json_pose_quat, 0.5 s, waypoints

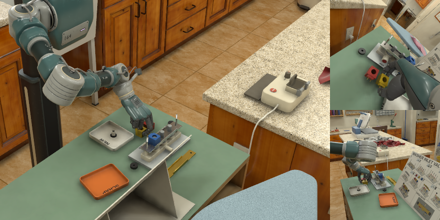R 430 7 877, -1 1 -100, 100 -1 -1, 36, tips 14 19 124, 24 69 126, 6 70 125, -10 42 56, -22 42 51. Base. Camera 1312 -1154 2045, -45 67 -59, 81 59 5
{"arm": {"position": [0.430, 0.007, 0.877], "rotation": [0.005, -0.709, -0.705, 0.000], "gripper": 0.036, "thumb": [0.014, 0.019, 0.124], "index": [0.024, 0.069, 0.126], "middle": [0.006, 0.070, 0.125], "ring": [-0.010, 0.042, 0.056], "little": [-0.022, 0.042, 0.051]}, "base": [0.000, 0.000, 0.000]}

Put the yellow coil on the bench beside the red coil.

{"arm": {"position": [0.430, 0.007, 0.876], "gripper": 0.040, "thumb": [0.014, 0.017, 0.124], "index": [0.024, 0.071, 0.126], "middle": [0.006, 0.072, 0.125], "ring": [-0.010, 0.043, 0.055], "little": [-0.021, 0.041, 0.051]}}
